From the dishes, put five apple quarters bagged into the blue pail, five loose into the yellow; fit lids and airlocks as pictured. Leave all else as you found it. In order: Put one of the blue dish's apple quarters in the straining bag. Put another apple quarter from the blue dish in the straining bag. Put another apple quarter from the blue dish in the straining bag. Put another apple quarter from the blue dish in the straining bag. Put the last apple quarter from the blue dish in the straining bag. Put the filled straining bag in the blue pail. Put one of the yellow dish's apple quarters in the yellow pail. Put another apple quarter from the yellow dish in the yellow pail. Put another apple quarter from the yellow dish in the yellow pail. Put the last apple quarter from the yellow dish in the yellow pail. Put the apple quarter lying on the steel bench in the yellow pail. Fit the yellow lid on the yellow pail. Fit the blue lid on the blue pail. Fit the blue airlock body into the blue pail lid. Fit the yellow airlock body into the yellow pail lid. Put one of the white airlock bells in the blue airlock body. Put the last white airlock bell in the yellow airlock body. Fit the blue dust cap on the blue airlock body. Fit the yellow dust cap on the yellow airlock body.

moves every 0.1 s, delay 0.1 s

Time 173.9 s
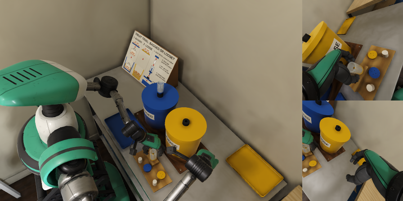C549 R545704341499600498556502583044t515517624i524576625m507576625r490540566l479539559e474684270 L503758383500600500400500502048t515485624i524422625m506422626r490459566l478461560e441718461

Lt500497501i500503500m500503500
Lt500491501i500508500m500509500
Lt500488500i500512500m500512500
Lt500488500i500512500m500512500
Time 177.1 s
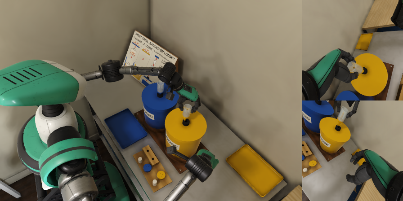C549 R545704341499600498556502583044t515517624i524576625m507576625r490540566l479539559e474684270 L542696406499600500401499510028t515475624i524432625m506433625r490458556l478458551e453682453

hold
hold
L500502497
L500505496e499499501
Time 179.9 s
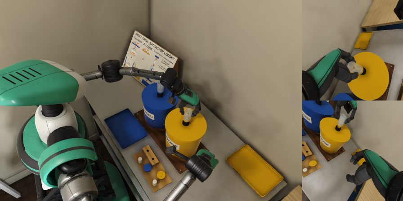C549 R545704341499600498556502583044t515517624i524576625m507576625r490540566l479539559e474684270 L543704406499600499401499510028t515475624i524432625m506433625r490457556l478458551e452684455

L500510500
L500511500
L501512501
L501513501
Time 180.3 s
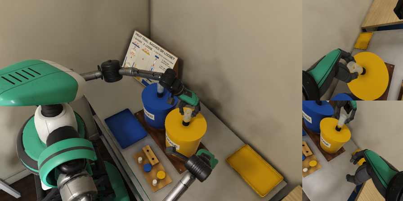C549 R545704341499600498556502583044t515517624i524576625m507576625r490540566l479539559e474684270 L543705406500600498401500510028t515475624i524432625m506433625r490457556l478458551e452684455

hold
hold
L501503501500500501500t501488497i499506498m500506498
L501504501t501500500i500500501m500500501
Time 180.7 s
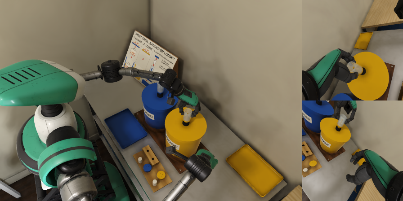C549 R545704341499600498556502583044t515517624i524576625m507576625r490540566l479539559e474684270 L543705406500600498401500510027t514476624i524432625m506433625r490457556l478458551e452685455

L501503501t500501500i500499500m500499500
L500497501501500501500t500501500i500498500m500498500
L500483500t500501500i500498500m500497500
L497471498t500502500i500497500m500497500e500479497
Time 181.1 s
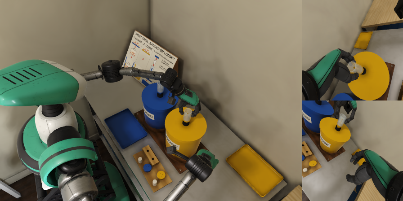C549 R545704341499600498556502583044t515517624i524576625m507576625r490540566l479539559e474684270 L543704407498600499401499510032t515478625i524431625m506432625r490457556l478458551e452684455

L479472490500501500500t500507500i500492500m500492500r500501504l500501503e495480509
L459482483t500506500i500493500r500501503e492490519
L447499478500502500500t500504500r500502507l501502506e491503523
L445515477500502501500m500498500r500501504l501500504e491513522
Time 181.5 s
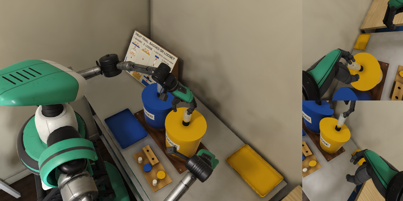C549 R545704341499600498556502583044t515517624i524576625m507576625r490540566l479539559e474683270 L532695401499600499401499511045t515484625i524423625m506424625r490458559l478459553e451678458

L451533479t500499500l500500503e492520518
L458546482500502501500r500500502l500500502e492525515
L464554485r500500502
L467556487500502501500
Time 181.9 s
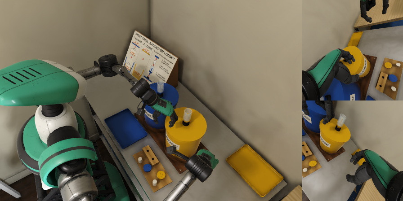C549 R545704341499600498556502583044t515517624i524576625m507576625r490540566l479539559e474684270 L513709393500600499401500514046t515484625i524423626m506423625r490459563l478460557e447685466

L469557487500502501500r500500502l500500501e492535505
L470557487500502501500
L470557487500502501500
L470556488
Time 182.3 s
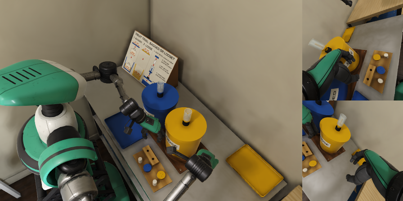C549 R545704341499600498556502583044t515517624i524576625m507576625r490540566l479539559e474684270 L500733388499600500401499516045t515484625i524423626m506423625r490459565l478460559e443699469

L470555488500502500500l501501501
L471553488e491524499
L477543491
L484530494500501501500
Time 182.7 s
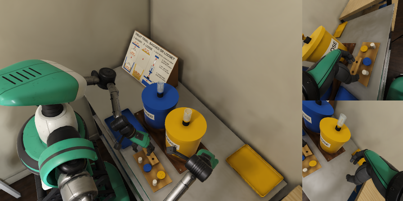C549 R545704341499600498556502583044t515517624i524576625m507576625r490540566l479539559e474684270 L488756383499600500402499518045t515484625i524423626m506423625r490459565l479461560e439711470

L491516497r500500501
hold
hold
L500499500
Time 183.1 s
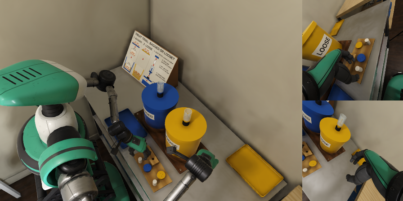C549 R545704341499600498556502583044t515517624i524576625m507576625r490540566l479539559e474684270 L485762382498600500402498519045t515484625i524423626m506423625r490459566l479461560e437715469

L501501500t500497500i500503500m501502500
L502508500500500498500t500495500i500505500m501505500
L504515501i500505500
L503519501t501493499m500502500r500500499l500500499
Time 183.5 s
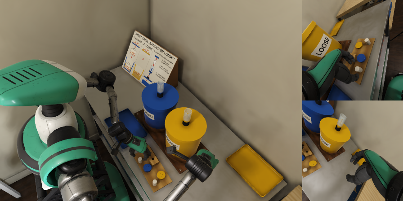C549 R545704341499600498556502583044t515517624i524576625m507576625r490540566l479539559e474684270 L486765382500600500402500519039t515480625i524426626m507426625r490459566l479461560e437715469

L501518501500500499500t500498500m500501500r500501500l500499500
L499512500l500499500
Lt500502500l500500501
hold
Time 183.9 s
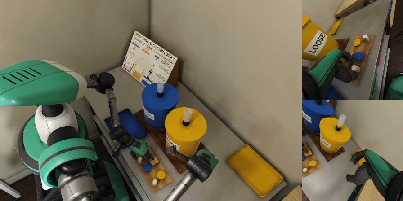C549 R545704341499600498556502583044t515517624i524576625m507576625r490540566l479539559e474684270 L487771382500600500402500519034t515478625i524428626m507428625r490460566l479460560e435718469

hold
Lt500494500i500506500m500505500
Lt500488500i500512500m500511500l500500499
L500500500i500513500m500512500
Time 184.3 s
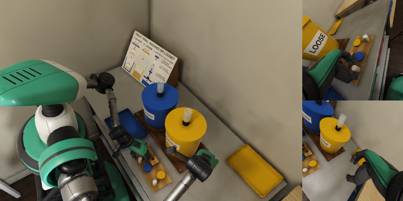C549 R545704341499600498556502583044t515517624i524576625m507576625r490540566l479539559e474684270 L487771382501600500402501519030t515476624i524431626m507430625r490460566l479461560e435718469

Lt500490500i500506500m500511500
Lt500501500i500503500m500502500r500499500
Lt500496499i499502499m499501499r500499499
Lt501491497i499505498m499502498r500500497l501499498
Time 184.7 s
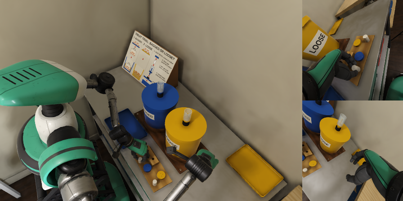C549 R545704341499600498556502583044t515517624i524576625m507576625r490540566l479539559e474684270 L487771382501600500402501519016t515470625i524439626m507439626r490460566l478461559e435718469

Lt501492497i499503498r500500497
Lt501491498i500505499m500504499r500500497l501500497
Lr500500497l500500498
Lr500500497l500500498
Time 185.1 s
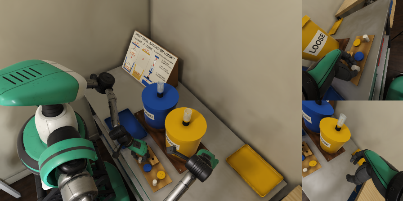C549 R545704341499600498556502583044t515517624i524576625m507576625r490540566l479539559e474684270 L487771382501600500402500519014t515468624i524440626m506439625r490460563l479460557e435718469

Lr500500497l500500498
Lm500504498r500500497l500499498
L500491501t500491497l500499498e503493501
L501477503i498505498r500499498l500499498
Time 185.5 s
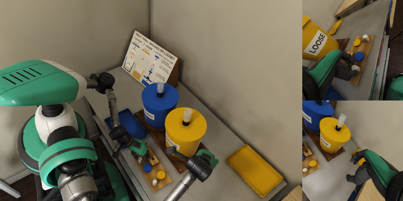C549 R545704341499600498556502583044t515517624i524576625m507576625r490540566l479539559e474684270 L487771382500600500402500519014t515468625i525440626m506439625r491460559l479460554e435718469

L505462511500499500500r499499498l500499498
L509452524t501490497l500499498
L513445533500499500500r499499498e495470524
L514443538500498500500t501489497i499506498m500505498
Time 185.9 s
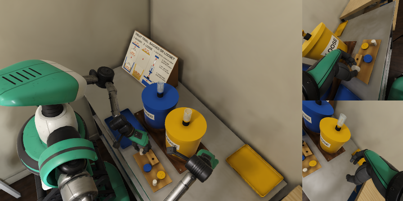C549 R545704341499600498556502583044t515517624i524576625m507576625r490540566l479539559e474684270 L489754389501600500402501518014t515468624i524440626m506439625r490459557l478458552e436712473

L514443538r500498499
L514444538501498501500
L515444537501498501500
L515444537e490471515
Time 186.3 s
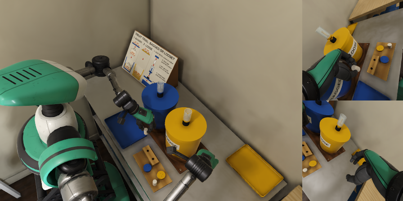C549 R545704341499600498556502583044t515517624i524576625m507576625r490540566l479539559e474684270 L495730405500600500401500515014t515468624i524440625m506439625r490457556l478458551e432700483

L515445539500499500500
L515446541500498500500
L517451544500498500500
L519456549500498500500
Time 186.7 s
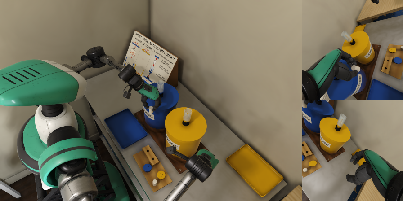C549 R545704341499600498556502583044t515517624i524576625m507576625r490540566l479539559e474684270 L501707421500600500401500513014t515468624i524440625m506439625r490457556l478458551e428689488

L520462553500498500500
L520467555500498500500
L518476550
L514487538501499500500
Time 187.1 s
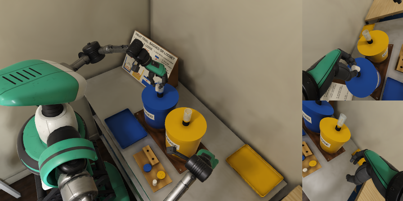C549 R545704341499600498556502583044t515517624i524576625m507576625r490540566l479539559e474684270 L509692443500600499401500511014t515468624i524440625m506439625r490457556l478458551e424683491

L508495522501499500500
L503499509
hold
hold
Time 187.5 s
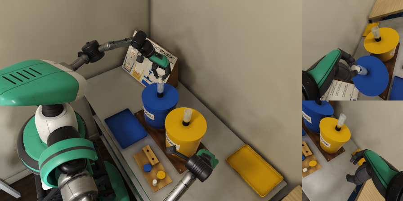C549 R545704341499600498556502583044t515517624i524576625m507576625r490540566l479539559e474684270 L512690452500600500401500510014t515468624i524440625m506439625r490457556l478458551e423682491

hold
L500500500
L500501500
L502506501
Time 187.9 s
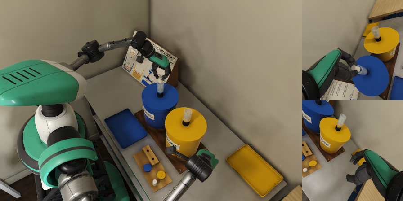C549 R545704341499600498556502583044t515517624i524576625m507576625r490540566l479539559e474684270 L512690452500600500400500510014t515468624i524440625m506439625r490457556l478458551e423682491

L502511502
L501515502e497504502
L500515501e497504502
L500510500e497503502
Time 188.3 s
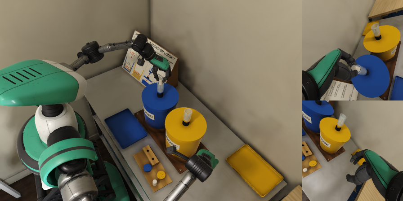C549 R545704341499600498556502583044t515517624i524576625m507576625r490540566l479539559e474684270 L513695452500600500401500510014t515468624i524440625m506439625r490457556l478458551e422683492

hold
L500499500500500500500
L500499500
Lt501492498i499504499m500504499
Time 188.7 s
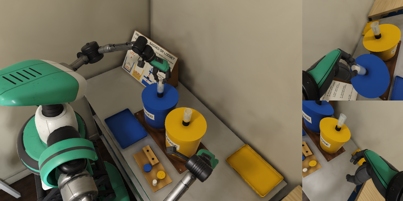C549 R545704341499600498556502583044t515517624i524576625m507576625r490540566l479539559e474684270 L513696452500600500400500510014t515468624i524440625m506439625r490457556l478458551e421684492

Lt500497500i500501500m500501500
L500499500t500501500i500499500m500499500
L500498500t500501500i500499500m500499500
Lt500502500i500498500m500498500
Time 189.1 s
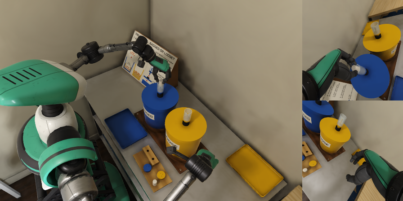C549 R545704341499600498556502583044t515517624i524576625m507576625r490540566l479539559e474684270 L513696452500600500400500510016t514470625i524439626m507438626r490457556l478458551e422684492

L500498500t500502500i500497500m500497500
L499498498t500505500i500493500m500494500r500501501l500501501
L496500490t500508500i500490500m500492500r500502504l500500503
L493504479t501506500i500492500r500501504l500502505
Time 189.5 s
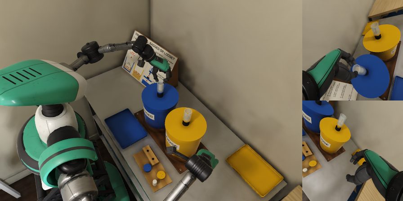C549 R545704341499600498556502583044t515517624i524576625m507576625r490540566l479539559e474684270 L513696452500600500400500510024t514473625i524434626m507434626r490458557l478459552e422684492

L488517465500501500500r500501507l500501503
L484530454500502500500l501502504
L482537449r500501505
L482537448500501500500r500500502l501501503
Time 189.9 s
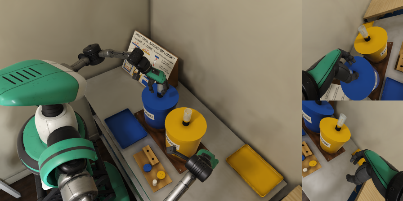C549 R545704341499600498556502583044t515517624i524576625m507576625r490540566l479539559e474684270 L508704436500600501401500511035t515478625i524428626m507429626r490459564l478461557e423687491

L482537448500502501500r500500502
L482537448r500500501l500500502e515513487
L483538448499501500500l500500501e517513484
L484537448499502500500
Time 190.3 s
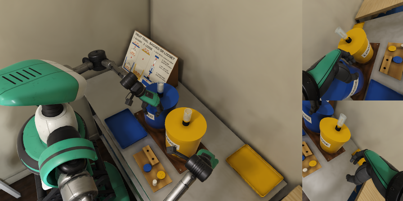C549 R545704341499600498556502583044t515517624i524576625m507576625r490540566l479539559e474684270 L500720414499600501401499513035t515478625i524428626m507429626r490460566l479461559e429693487

L487538447
L492537446500501500500
L500538446500501499500
L506537447500502499500
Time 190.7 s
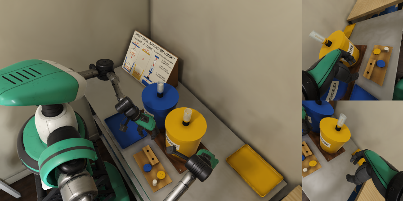C549 R545704341499600498556502583044t515517624i524576625m507576625r490540566l479539559e474684270 L496736392499600500401499515035t515478625i524428626m507429626r490460566l479461560e438700476

L511537447e522514456
L514536447499501500500e519513453
L515536448499502500500e515514452
L515535450e511514452
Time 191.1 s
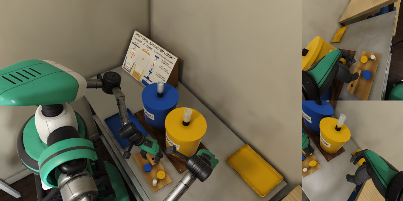C549 R545704341499600498556502583044t515517624i524576625m507576625r490540566l479539559e474684270 L501752369499600500402499517035t515478625i524428626m507429626r490460566l479461560e448707457

L513528460500501499500
L509519472e501512470
L505510486e498510485
L502503496
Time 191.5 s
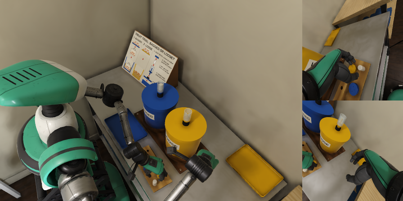C549 R545704341499600498556502583044t515517624i524576625m507576625r490540566l479539559e474684270 L506763354499600501402499519035t515478625i524428626m507429626r490460566l479461560e451712440

hold
hold
hold
hold
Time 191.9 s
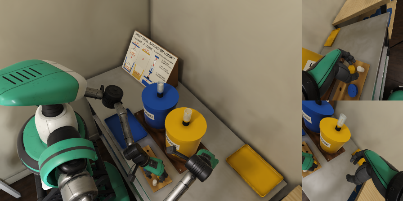C549 R545704341499600498556502583044t515517624i524576625m507576625r490540566l479539559e474684270 L506763353499600500402499519035t515478625i524428626m507429626r490460566l479461560e450713438

L500507498500500499500
L499515496e494513495
L499519496499501499500e491519495
L500517498e492516497
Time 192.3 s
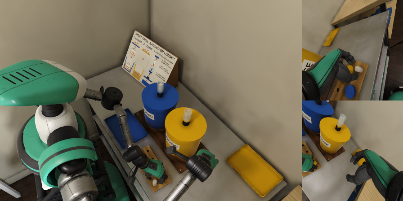C549 R545704341499600498556502583044t515517624i524576625m507576625r490540566l479539559e474684270 L506767352500600500402500519035t515478625i524428626m507429626r490460566l479461560e450715437

L500511501
hold
hold
hold
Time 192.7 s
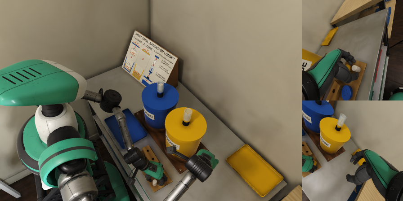C549 R545704341499600498556502583044t515517624i524576625m507576625r490540566l479539559e474684270 L506771352501600499402501519035t515478625i524428626m507429626r490460566l479461560e447720437

Lt500494500i500507500m500506500
Lt500488500i500512500m500512500
Lt500488500i500514500m500513500
Lt500498499i500503499m500502499
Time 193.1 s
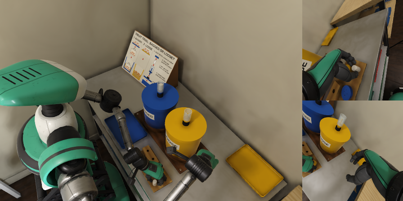C549 R545704341499600498556502583044t515517624i524576625m507576625r490540566l479539559e474684270 L506771352501600499402501519020t515471625i524436626m507436626r490460566l479461560e447720437

Lt500494498i499504498m499503498r500500499l500500499
Lt501489497i499504498m499504498r500500497l501500497
Lt501491498m500504499
Lt501494498i499503499r500500497l501499497
